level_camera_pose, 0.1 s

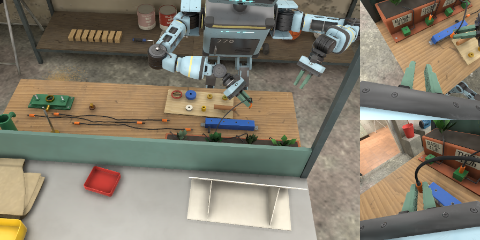R 323 1275 1167, 68 49 -54, -63 0 -78, 12. L 545 1181 1195, -45 79 -42, -68 0 73, 21. Base. Camera 1398, 0 77 64, 100 1 0
R581819542568549446437500422012 L636795549455579458432500573021 B500500500

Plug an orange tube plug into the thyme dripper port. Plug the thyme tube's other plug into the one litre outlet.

R583822541568549445437500422000 L641795552457581461433500574021
